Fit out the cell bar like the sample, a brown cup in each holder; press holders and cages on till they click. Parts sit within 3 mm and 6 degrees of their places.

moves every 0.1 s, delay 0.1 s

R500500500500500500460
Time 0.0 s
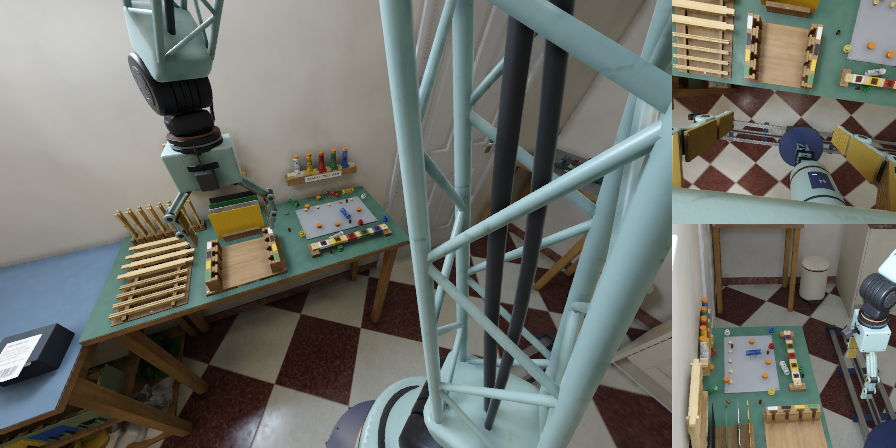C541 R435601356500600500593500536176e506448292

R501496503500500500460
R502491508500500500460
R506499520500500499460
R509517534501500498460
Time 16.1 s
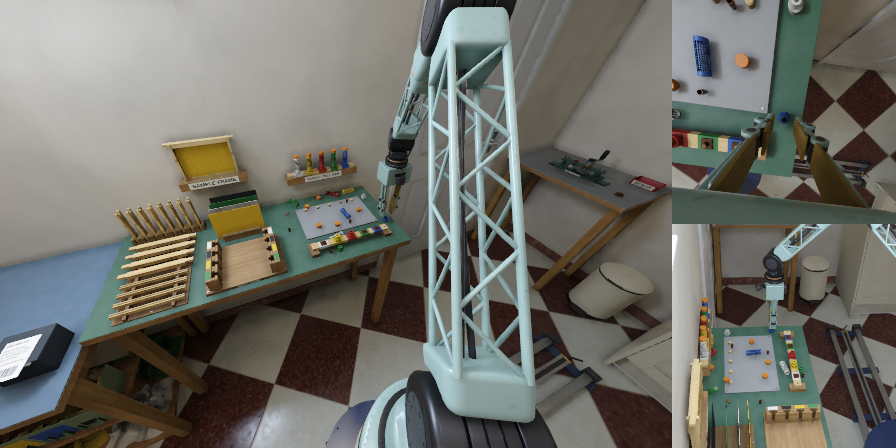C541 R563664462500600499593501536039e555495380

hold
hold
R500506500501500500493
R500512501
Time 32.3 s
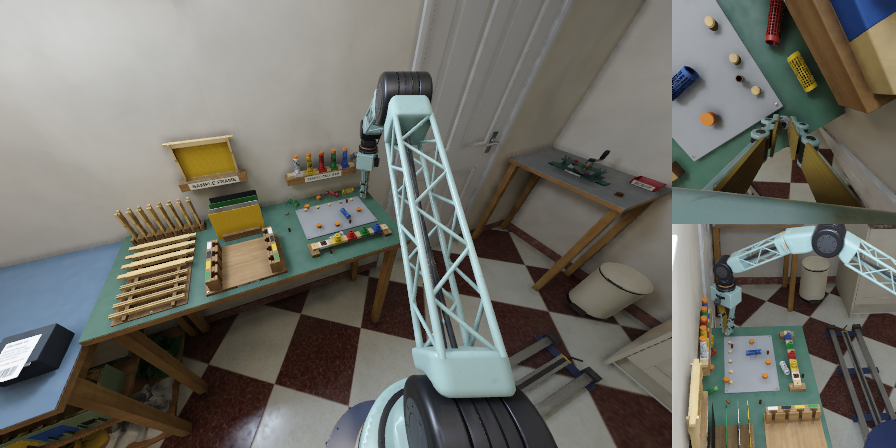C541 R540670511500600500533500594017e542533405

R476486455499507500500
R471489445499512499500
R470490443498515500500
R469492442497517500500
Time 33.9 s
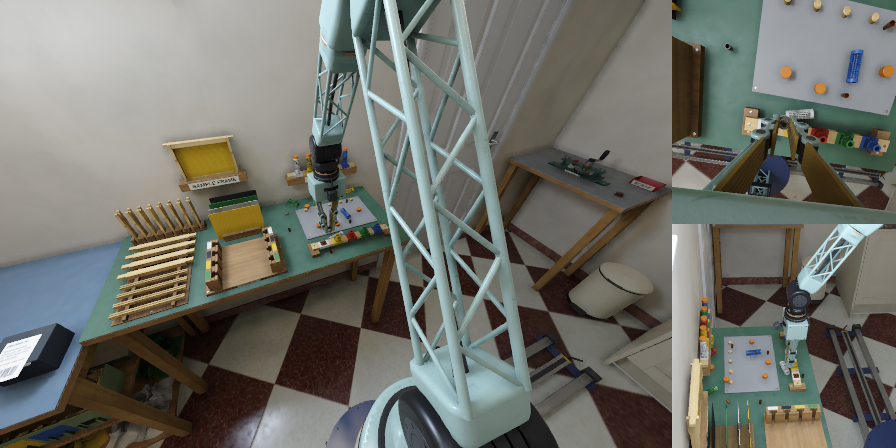C541 R492655422501600503592498538017e513475354

R492510486
R497508494
R499503499
hold
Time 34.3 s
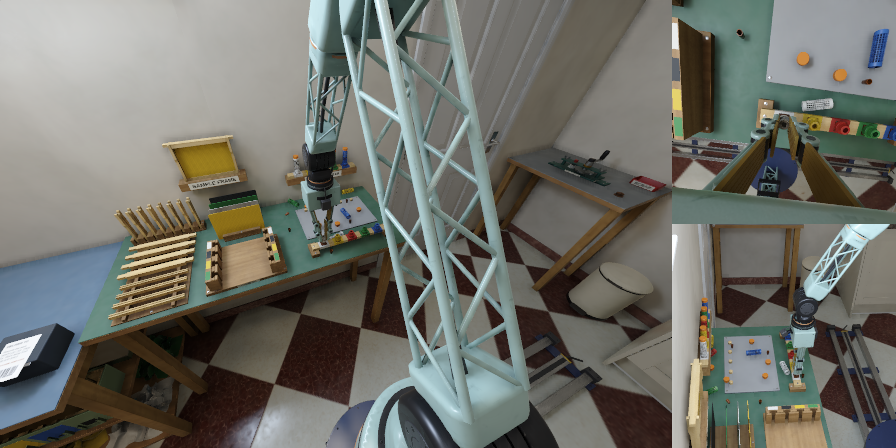C541 R488659414500600500593499536017e509475353

hold
R500503500
R500506500
R500509500
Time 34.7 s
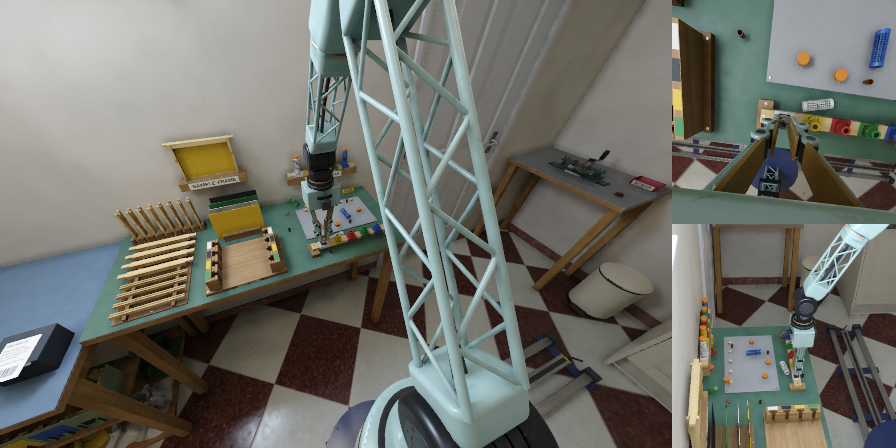C541 R488659414500600500593500536017e509476354

R500509500
R500510500
R500513500
R500515500
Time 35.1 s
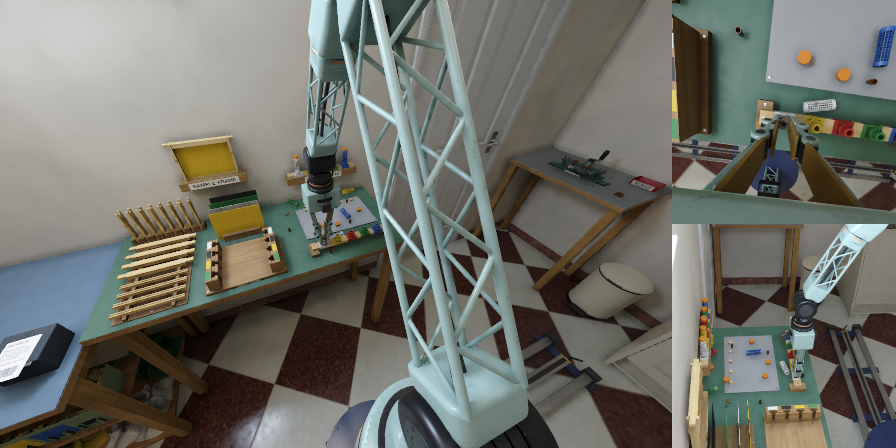C541 R488662415500600500593500536017e509477356

R500514500
R500515500
R500514500
R500507500
R500500500
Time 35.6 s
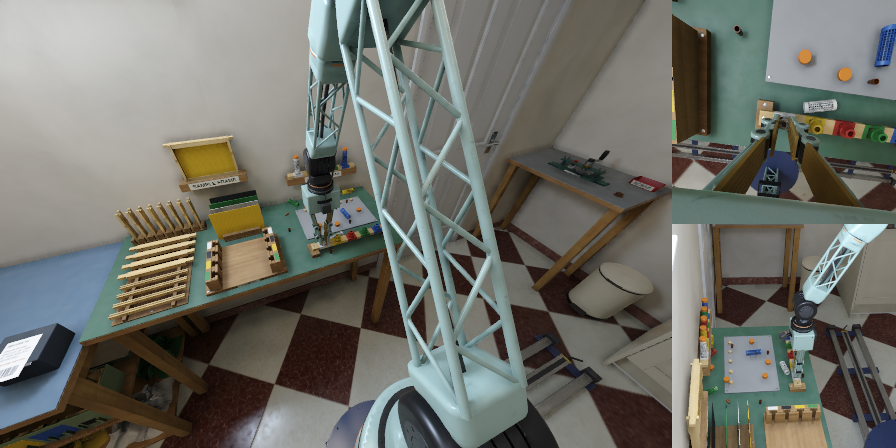C541 R488662415500600500593500536017e508478357

R500499500
hold
R500498500
hold
R500498500500500500510
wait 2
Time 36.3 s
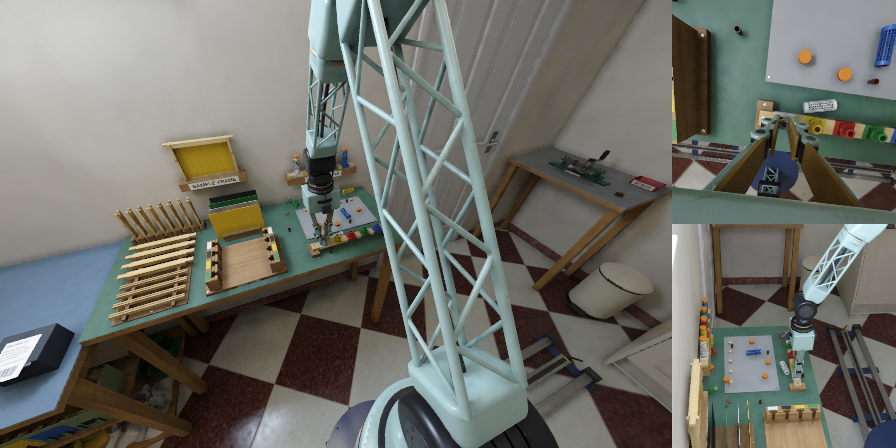C541 R488662414500600500593500536017e509477356

hold
R500499500
R501492500
R503484498
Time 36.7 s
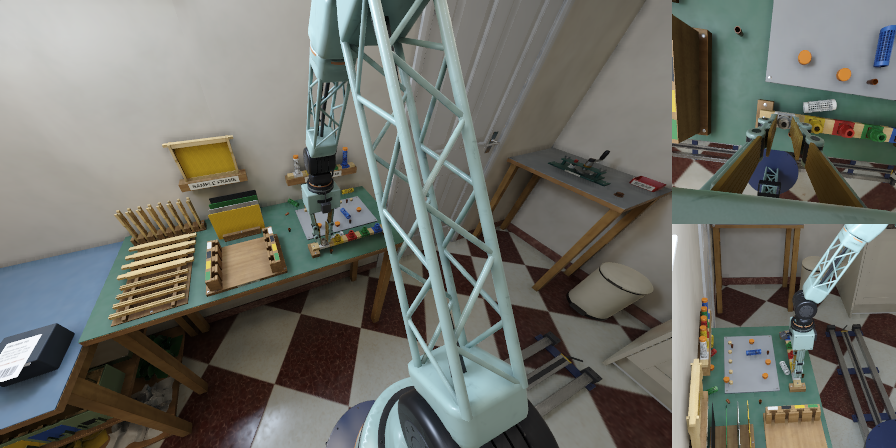C541 R488662414500600500593500536027e509477355

R513486489
R521496482
R520510483
R513519489
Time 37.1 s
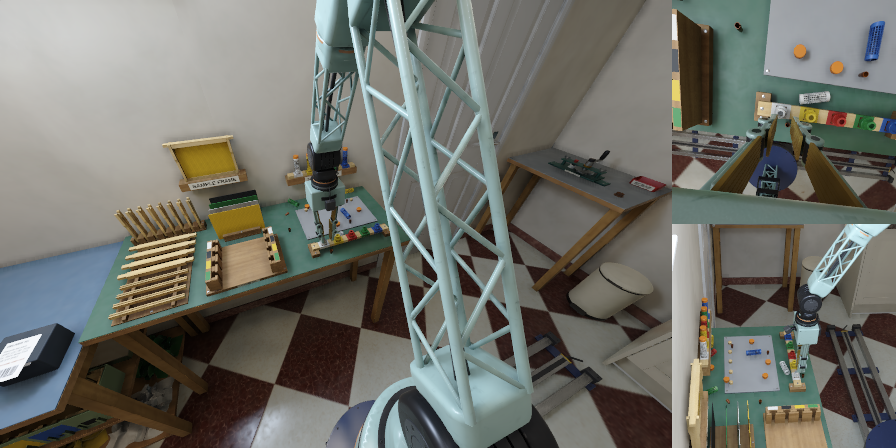C541 R493657410500600501593500536027e513472351

R506520495
R503514497
R500507499
hold
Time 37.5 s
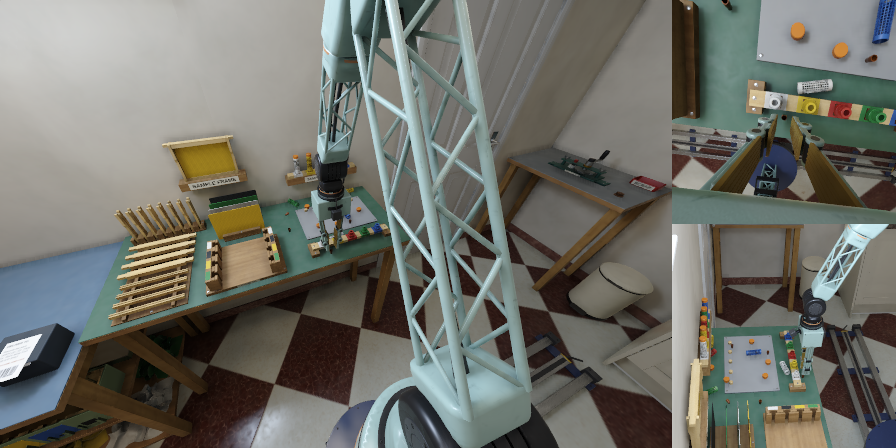C541 R497665407500600500593500536027e513475355

hold
hold
R500506501
R500512501
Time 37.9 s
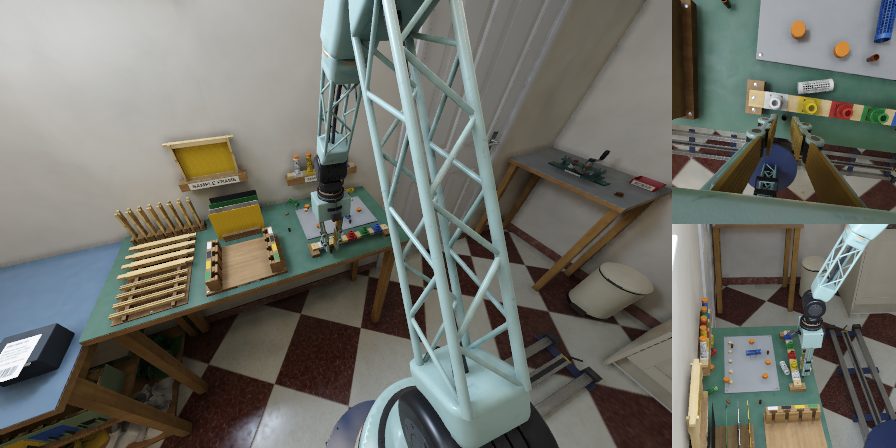C541 R496665407500600500593500536027e513475355

R500515501
R500512500
R500508500
R500506500
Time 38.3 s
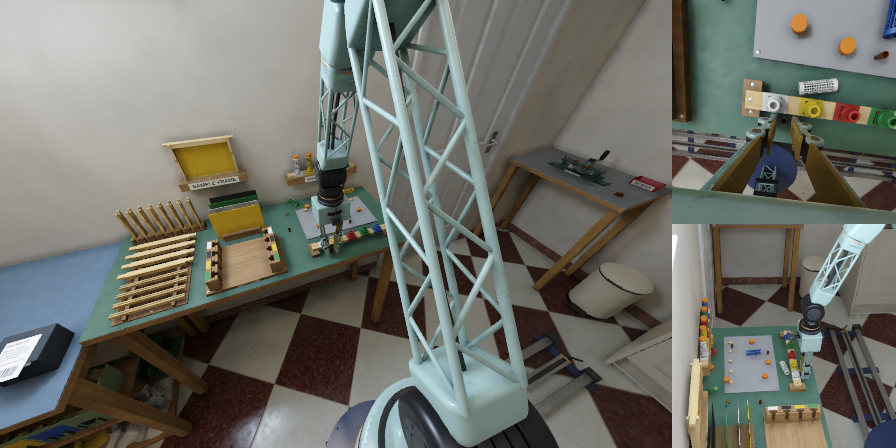C541 R496671407500600500593500536027e511479360

R500503500
hold
R500500500500500500472
hold
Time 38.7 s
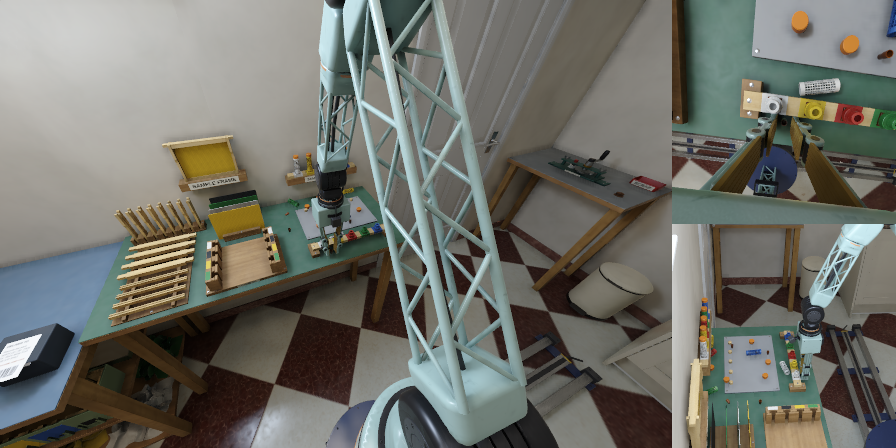C541 R496672407500600500593500536027e511480360

hold
hold
hold
hold
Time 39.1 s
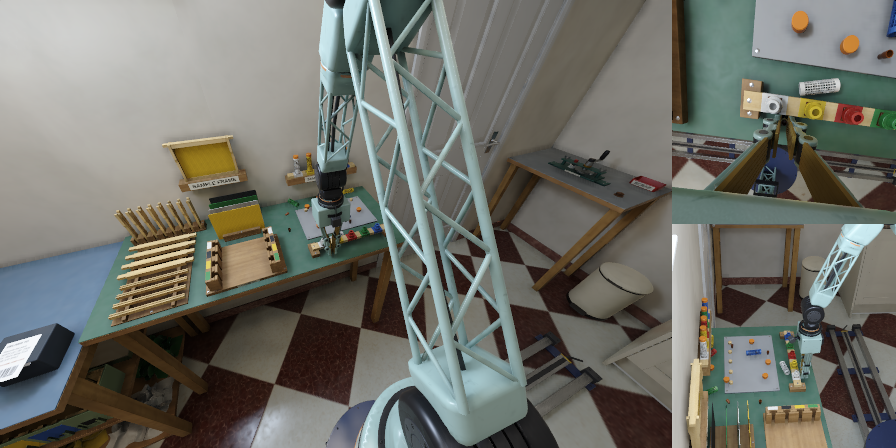C541 R496672407500600500593500536011e511480360

R500498500
R500487500
R499474501
R495459503
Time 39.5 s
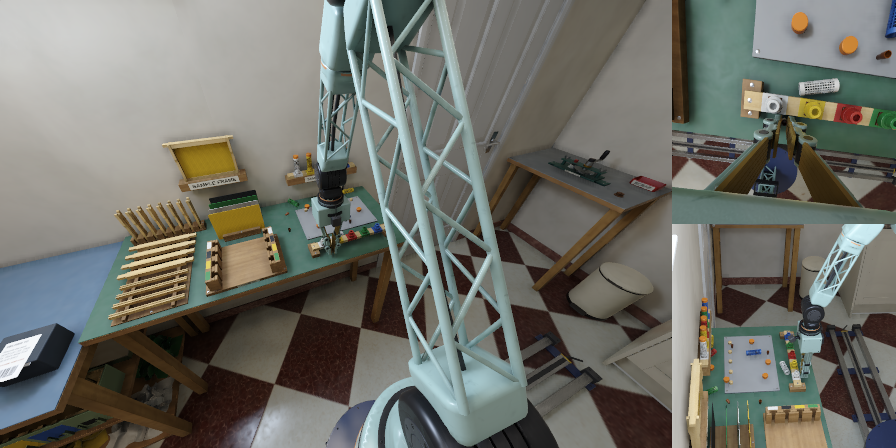C541 R496670407500600500593500536010e512479358

R491453506
R484464511
R479485516
R484505513
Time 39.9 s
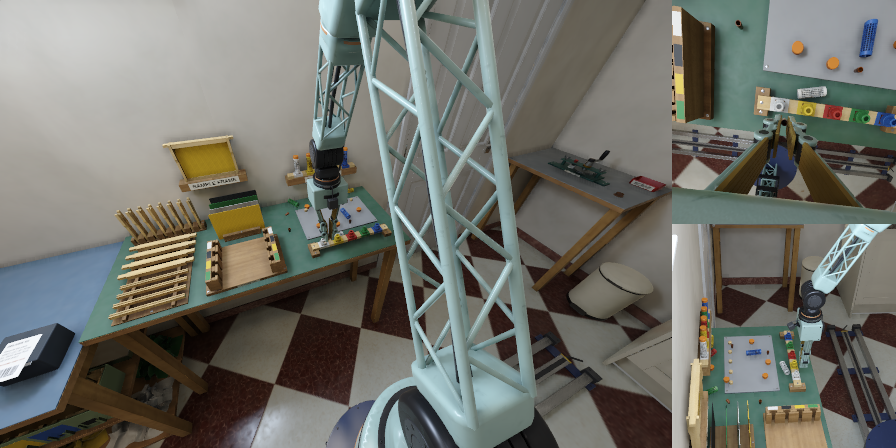C541 R492652411500600501593500536010e513470348

R493513505
R499510501
hold
hold
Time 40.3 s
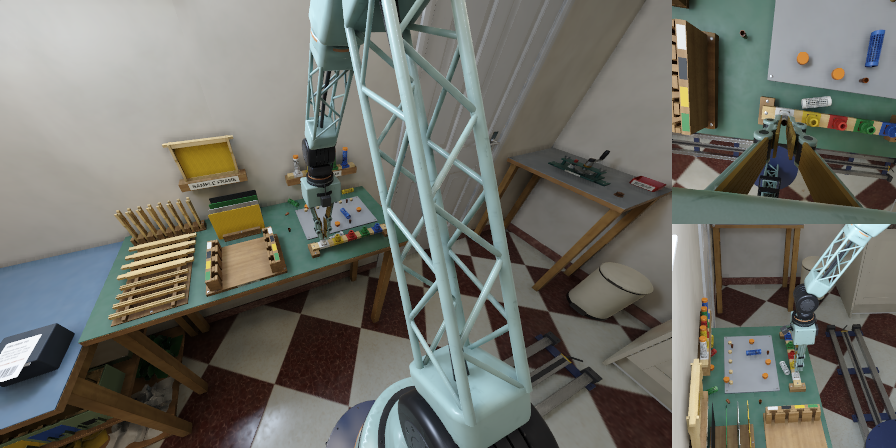C541 R488655413500600500593500536010e510473351

hold
R500504500
R499506501
R499508501
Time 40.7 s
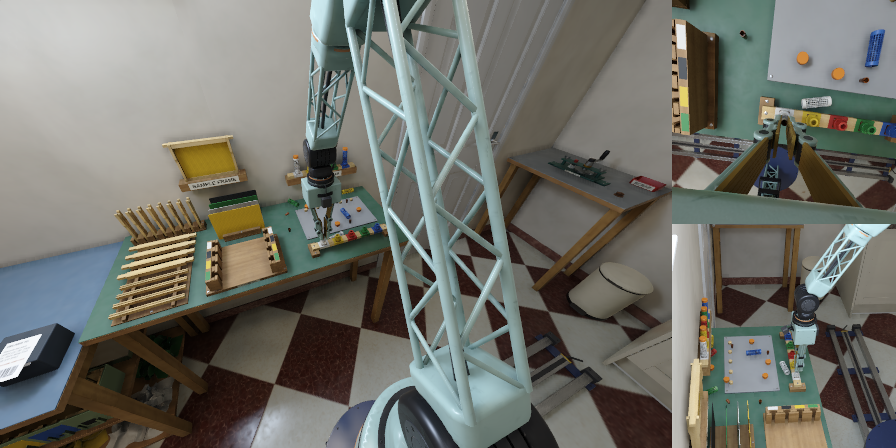C541 R488656413500600500593500536010e510474352

R500507500
R500505500
R500504500500500500510
R500504500500500500509
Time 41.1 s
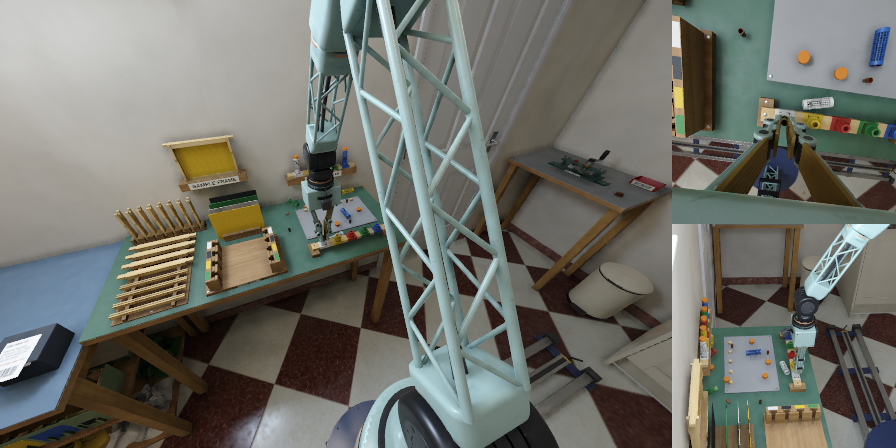C541 R488658414500600500593500536010e510475353

hold
hold
R500498500
R500492500
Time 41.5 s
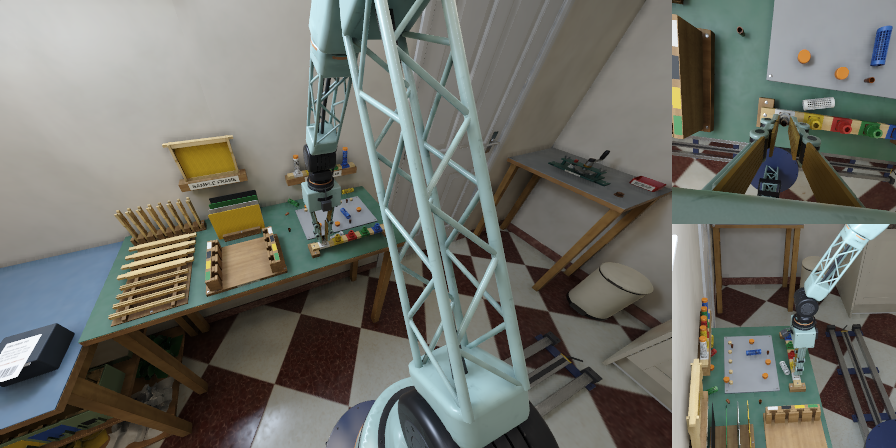C541 R488659413500600500593500536020e510475353

R500486500
R500488500
hold
hold
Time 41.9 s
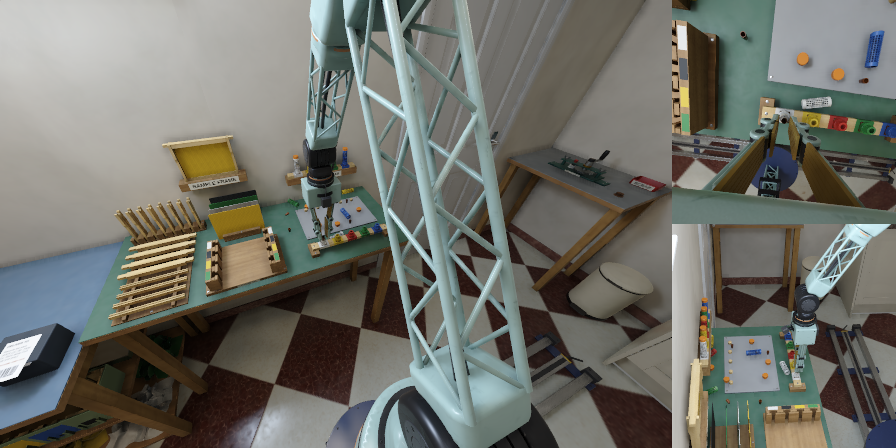C541 R488655414500600500593500536020e511473351

R500501500500500499480
R500500500
R500500500500500500500
hold
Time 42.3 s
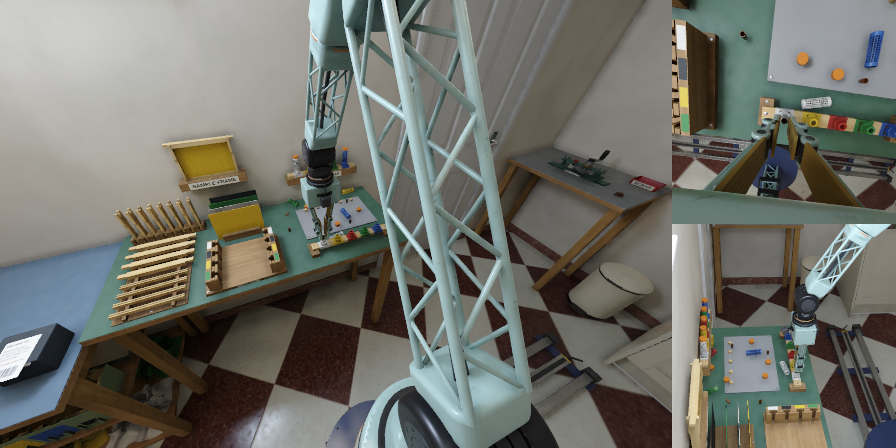C541 R488655413501600500593499536002e510473350

R500501500
R500507500
R500513500
R500515500
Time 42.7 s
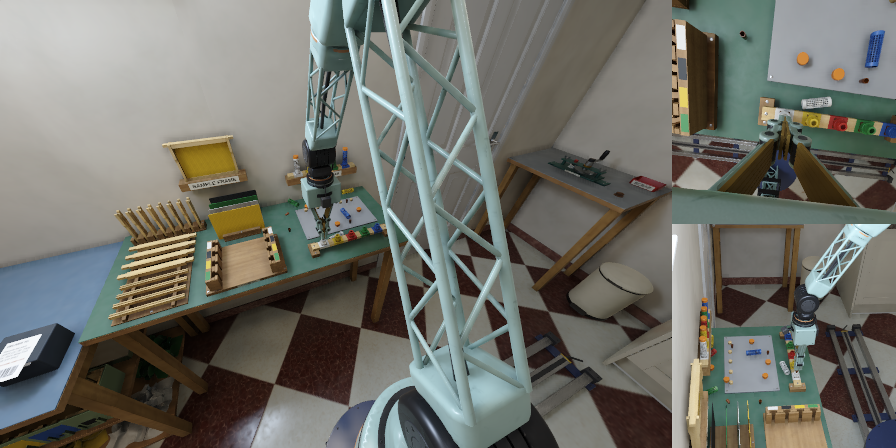C541 R488657414500600500593500536000e510474352

R500514500
R500514500
hold
R500509500
